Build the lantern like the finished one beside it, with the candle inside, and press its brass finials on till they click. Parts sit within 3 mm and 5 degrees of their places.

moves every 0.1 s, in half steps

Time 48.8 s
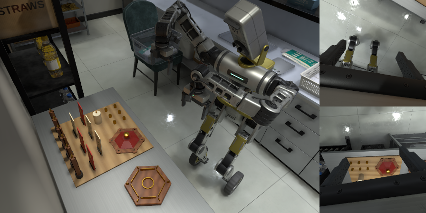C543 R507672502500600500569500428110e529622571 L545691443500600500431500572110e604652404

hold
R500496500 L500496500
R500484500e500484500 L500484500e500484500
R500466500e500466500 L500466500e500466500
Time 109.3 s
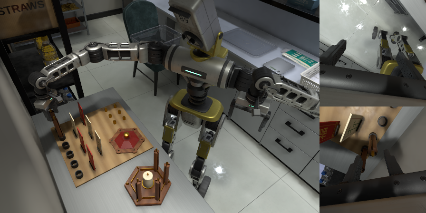C543 R376707446500600500480500402048e425648499 L588666402500600500412500548110e654639397

R501560498e500512493
R500554500
R500538500
R500518500
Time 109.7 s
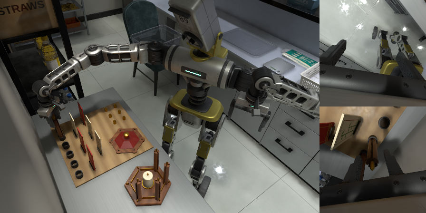C543 R377718446500600500480500402048e426650497 L587666402500600500412500548110e654639397

R500506500
hold
R499500502500500500460
R499500502500500500460
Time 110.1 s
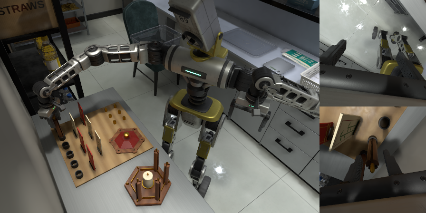C543 R376719446500600500480500402046e426651497 L588666402500600500412500548110e654639397

R500500500500500500460
R500500500500500500477
R500498500
R500486500
R500472500
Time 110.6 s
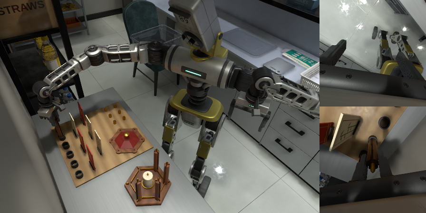C543 R376718446500600500480500402023e426650497 L587666402500600500412500548110e654639397

R500450500
R503432500
R509414494
R519406492500498500500
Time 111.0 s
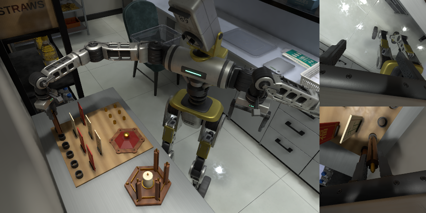C543 R377704445500600500480500402023e425646499 L587666402500600500412500548110e654639397

R536406485501496498500
R555414476501494498500
R572430467500492500500
R585444463500492500500
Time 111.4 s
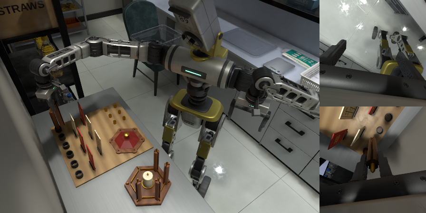C543 R388686440499600500485500401023e426641501 L588666402500600500412500548110e654639397

R591458461500492497500
R595470459500490497500e502486494
R598482456500490500500
R601490455500490500500
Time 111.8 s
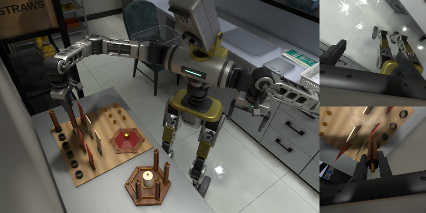C543 R409678431499600500491500400023e426638500 L588666402500600500412500548110e654639397

R601498455501490498500
R599504457500490497500
R599510457498490499500
R599514457500490500500
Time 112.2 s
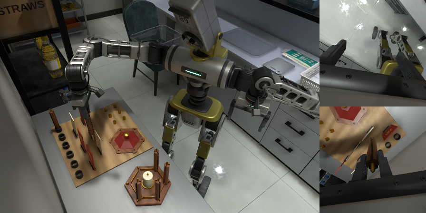C543 R430679421500600500499500400023e426638492 L587666402500600500412500548110e654639397

R599520457500490500500e508496449
R598524456498490499500e512494444
R595528459500490497500
R595532459501490498500
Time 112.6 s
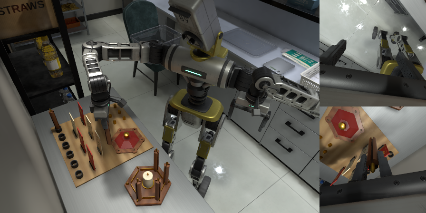C543 R451684411500600500506500400023e428637479 L588666402500600500412500548110e654639397

R593538459500490500500
R590544460500492500500
R587552463498492499500
R582558464498492499500
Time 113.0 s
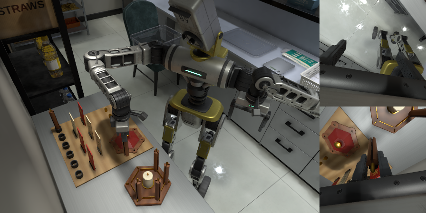C543 R471694402500600500513500401023e434641464 L588666402500600500412500548110e654639397

R567564470500492500500
R551566478e527526457
R530554487498498499500e515516476
R512534494e506510492
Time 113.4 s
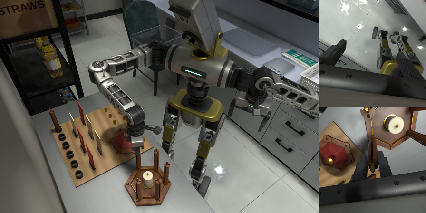C543 R482707397500600500517500401023e440646455 L588666402500600500412500548110e654639397

R501516498e501508498
Re500504500
R500500500
hold
hold
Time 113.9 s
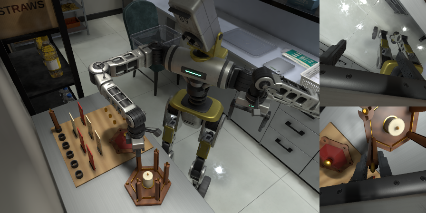C543 R483709397500600500517500401023e440647454 L588666402500600500412500548110e654639397

R498504499
R498510499
R500516500
R500522500
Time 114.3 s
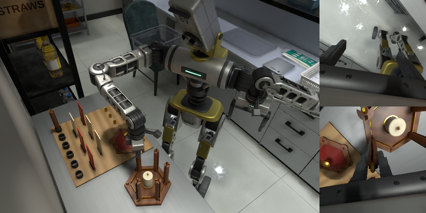C543 R483712397500600500517500401023e440648454 L588666402500600500412500548110e654639397

R500524500
R500522500
R500514500
hold
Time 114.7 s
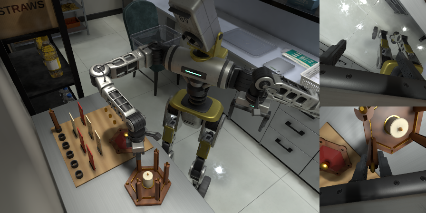C543 R483715397500600500517500401023e440650454 L588666402500600500412500548110e654639397

hold
hold
R500506500500498500525
hold
R499506502500500500500
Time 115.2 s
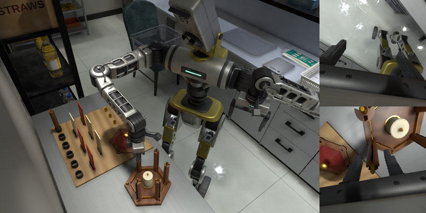C543 R483716397500600500518500402048e440650454 L588666402500600500412500548110e654639397

hold
R500492500
R501480498
R500462500
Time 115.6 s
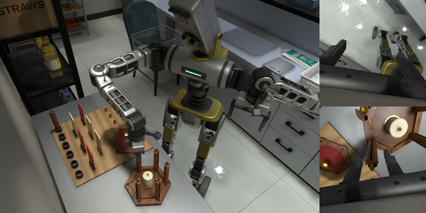C543 R483713397500600500517500402048e440649454 L588666402500600500412500548110e654639397

R497444500
R483438500500502500500
R457444501500504500500
R430456503500506500500
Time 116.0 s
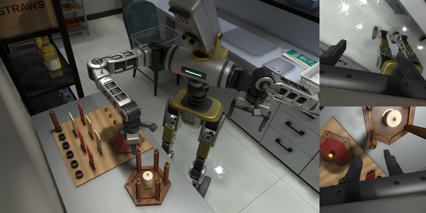C543 R476701397500600500516500401048e438644457 L588666402500600500412500548110e654639397

R408466509500506500500
R398472514500508500500
R394480518500508500500
R393484523502508501500
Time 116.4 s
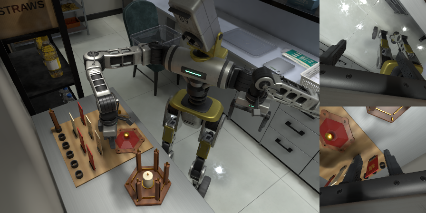C543 R454695401500600500510500400048e432642468 L588666402500600500412500548110e654639397

R394486526502508501500
R396490530500508500500
R397492535500510500500e483494552
R397494541500510500500e486494549
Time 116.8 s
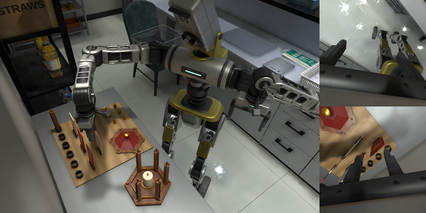C543 R432693408501600500503500400048e428641479 L587666402500600500412500548110e654639397

R401496543500508500500e488500546
R403498547502508501500e491502546
R403500550500510503500
R405502554500510503500
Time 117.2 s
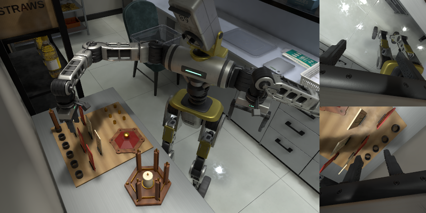C543 R411693419500600500496500400048e426641489 L588666402500600500412500548110e654638397

R407502558500508500500
R409504562500508500500
R412506564500510500500
R415508567500510500500
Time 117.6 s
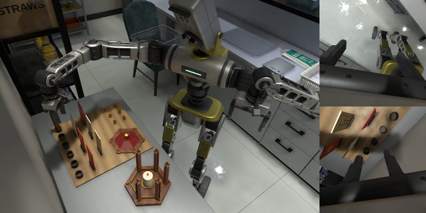C543 R394693431501600500491500400048e425642496 L588666402500600500412500548110e654638397

R417512571502508501500
R421516573500508503500
R424518576499508502500
R430524575500508500500
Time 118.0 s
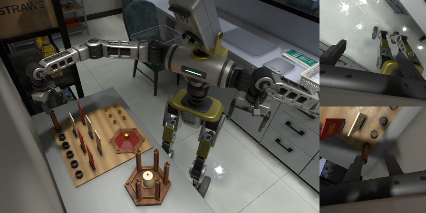C543 R375697450500600500484500401048e425644501 L588666402500600500412500548110e654638397

R441532569500506500500
R459534552502504501500
R477528530502504501500
R490520513
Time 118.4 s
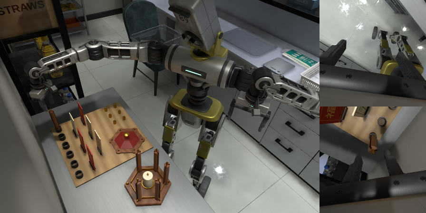C543 R367704460501600500480500402048e425646502 L588666402500600500412500548110e654638397

R498510503
hold
hold
hold
R501512498
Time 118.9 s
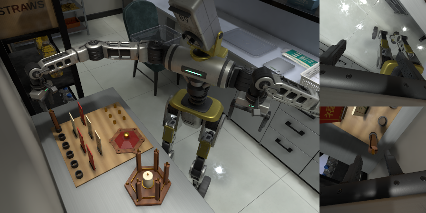C543 R367704460500600500480500402048e425647502 L588666402500600500412500548110e654638397

R504528498
R504548498
R500558500
R500552500
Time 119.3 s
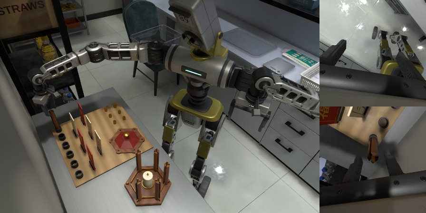C543 R368714460500600501480501402048e426650501 L588666402500600500412500548110e654638397

R500536500
R500518500
hold
R500500500
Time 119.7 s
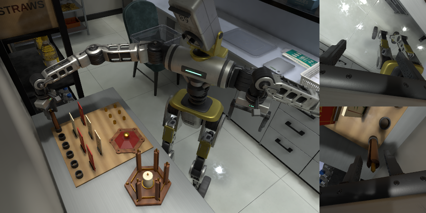C543 R368719460500600500480500402048e426652500 L588666402500600500412500548110e654638397

R500500500500500500460
R500500500500500500460
R500500500500500500464
hold
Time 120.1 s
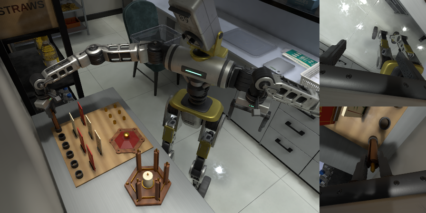C543 R368719460500600500480500402023e426652500 L588666402500600500412500548110e654638397

R500498500
R500486500
R500470500
R500448500
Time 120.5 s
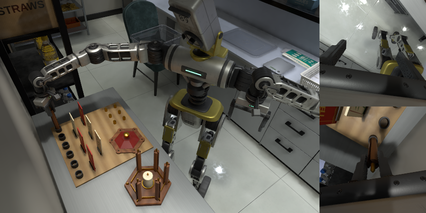C543 R368714460500600500480500402023e426650501 L587666402500600500412500548110e654638397

R501430498
R508414493500502500500e498466513
R521404486500506500500e502462511
R537406473500512500500
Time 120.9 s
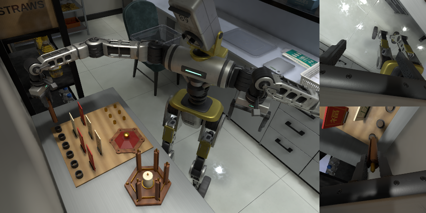C543 R371695457500600500477500403023e426644504 L588666402500600500412500548110e654638397

R553416462500516500500
R567430450500520500500
R577444443500524500500
R583458439501526498500
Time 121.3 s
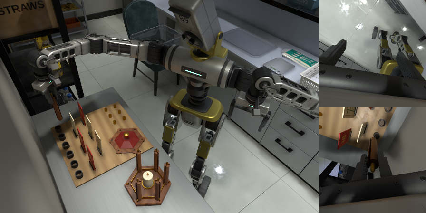C543 R385681446499600500462500408023e426640505 L588666402500600500412500548110e654639397

R587470437500528497500
R589480434498528499500
R591486435500528500500
R591494435500528500500
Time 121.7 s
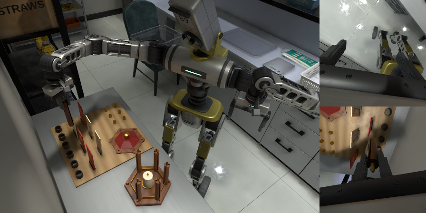C543 R404677432499600500444500417023e426638500 L588666402500600500412500548110e654639397

R592500434498528499500e503488460
R590504432498528499500
R591506435498528499500
R591514435501528498500
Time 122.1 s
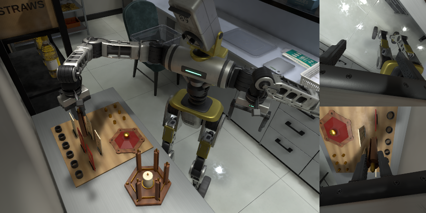C543 R422678419500600500430500429023e427636489 L588666402500600500412500548110e654639397

R588516436501528498500
R588520436500528500500
R588524436497528500500
R587530437498528499500e526498432
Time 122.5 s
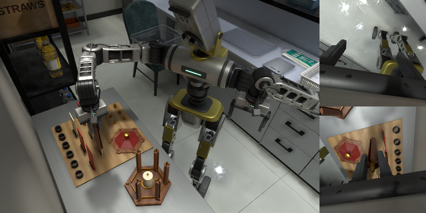C543 R443683402500600500415500447023e430637475 L588666402500600500412500548110e654639397

R587534437500528500500
R584536438500526500500
R583542439498526499500
R580552442498526499500
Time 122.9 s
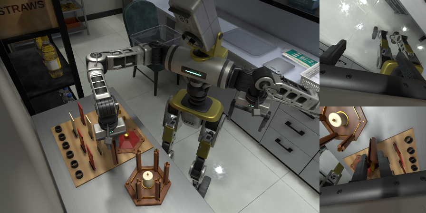C543 R461692389500600500406500465023e437638459 L588666402500600500412500548110e654639397

R575558446500524500500
R562564454500520500500
R548566466499514502500
R527556480497508500500
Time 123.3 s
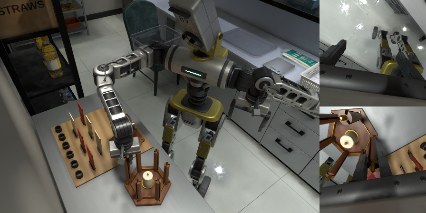C543 R473706380500600500403500478023e446645447 L588666402500600500412500548110e654639397

R512536491
R502516497
R500506500
hold
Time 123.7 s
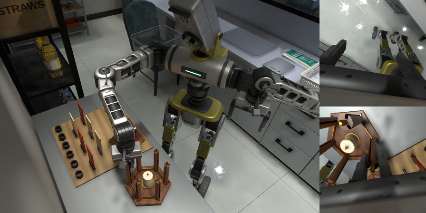C543 R474709379500600499402500478023e447647446 L588666402500600500412500548110e654639397

hold
R500504500
R500510500
R500518500
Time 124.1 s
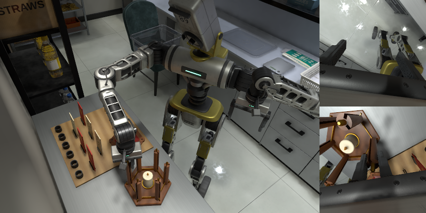C543 R474711379500600500402500478023e447648446 L588666402500600500412500548110e654639397

R500522500
R500524500
R500524500
R500514500
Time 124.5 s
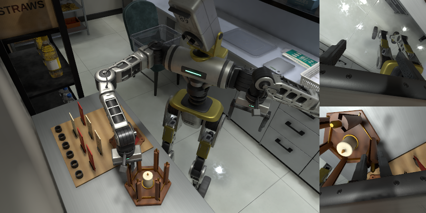C543 R474715379500600499402500478023e448650446 L588666402500600500412500548110e654639397

hold
hold
R502508501501500498525
hold
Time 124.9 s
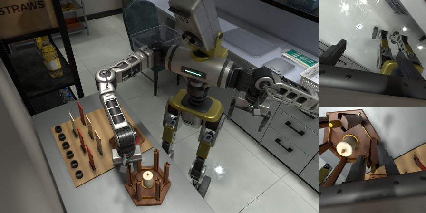C543 R474716379500600500402500478048e448650446 L588666402500600500412500548110e654639397

R500504500500500500500
hold
R500496500
R500486500
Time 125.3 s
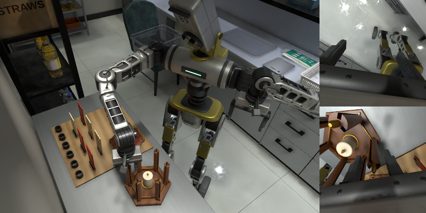C543 R474715379500600500402500478048e448650445 L588666402500600500412500548110e654639397

R500470500
R500442500
R500420500
R497420500
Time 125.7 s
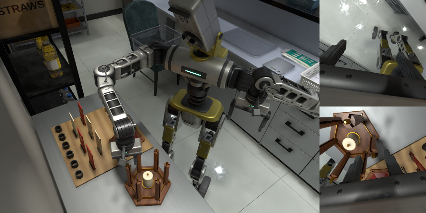C543 R474702379500600500402500478048e447645446 L588666402500600500412500548110e654639397

R489434504
R464458518500492500500
R437480531500486500500
R415502541502482501500
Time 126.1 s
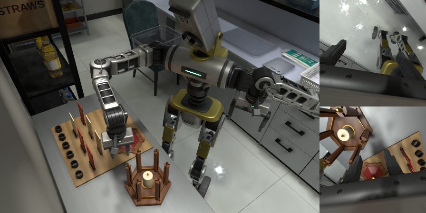C543 R464694384500600500404500472048e443640451 L588666402500600500412500548110e654639397

R404514546500480500482
R401526549500478500500
R403532547500478500500e463508560
R405538547502480501500
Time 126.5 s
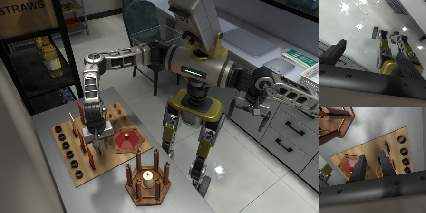C543 R443700395500600500410500457030e434643465 L587666402500600500412500548110e654639397

R408540544500480500500
R416546540500482500500
R429548535500484500500
R453542523500490500500
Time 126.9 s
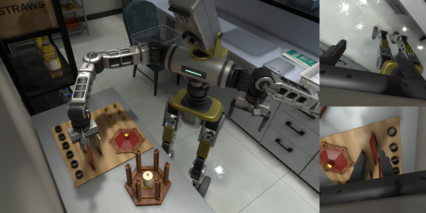C543 R427710403500600500416500446030e429647474 L587666402500600500412500548110e654639397

R477532510
R493516502502498501500
hold
hold
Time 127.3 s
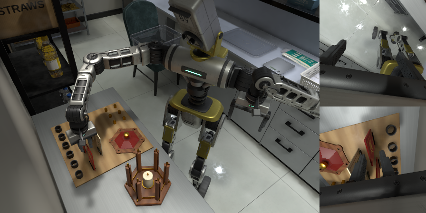C543 R425713404500600501417500444030e429648475 L588666402500600500412500548110e654639397

hold
R503508500
R503518500
R503530500
R503536500
